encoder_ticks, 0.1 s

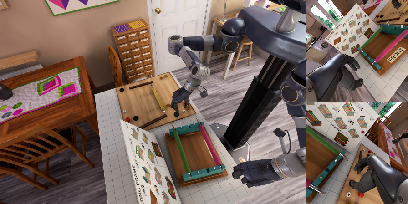R joints 26 87 -89 110 56 -92 88, 446 -52 1021, -11 1 -99, 99 -10 -11, 32, tips 15 23 124, 24 71 125, 6 71 125, -10 40 66, -21 39 60. L joints 84 46 -47 116 66 -103 -16, 383 361 1052, 0 0 -100, -94 34 0, 32, tips 15 -23 124, 23 -70 125, 6 -70 125, -10 -40 66, -22 -39 60. Torso joints 626. Base. Camera 710 421 1715, -14 -64 -76, -94 33 -10
2341,3034,1034,3296,2690,1006,3054,32,15,23,124,24,71,125,6,71,125,-10,40,66,-21,39,60,3003,2569,1515,3367,2802,875,1866,32,15,-23,124,23,-70,125,6,-70,125,-10,-40,66,-22,-39,60,626,0,0,2048

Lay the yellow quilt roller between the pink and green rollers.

2471,3027,1013,3329,2668,1075,2971,32,15,23,124,24,71,125,6,71,125,-10,40,66,-21,39,59,3005,2564,1511,3367,2798,877,1862,32,15,-23,124,23,-70,125,6,-70,125,-10,-40,66,-21,-39,60,629,0,0,2048
